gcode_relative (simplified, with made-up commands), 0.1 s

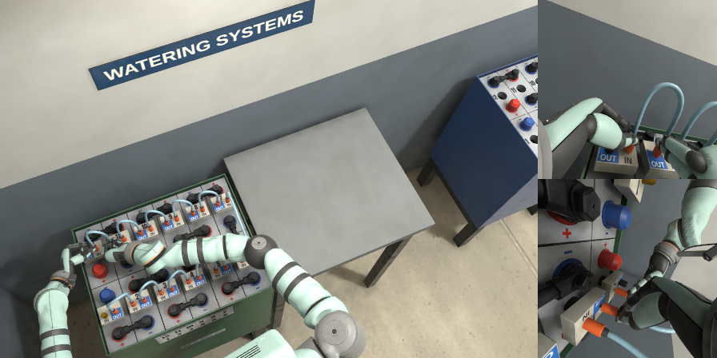R 680 99 933, 84 -10 -54, 13 99 0, 0, tips 12 33 104, 13 48 107, 6 38 52. L 700 154 932, 8 -89 -45, -100 -9 0, 0, tips 11 -32 105, 14 -48 107, 6 -38 52. Base. Camera 15 41 2394, 35 -27 -90, -58 -82 2

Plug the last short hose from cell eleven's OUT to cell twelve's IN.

G4 P0
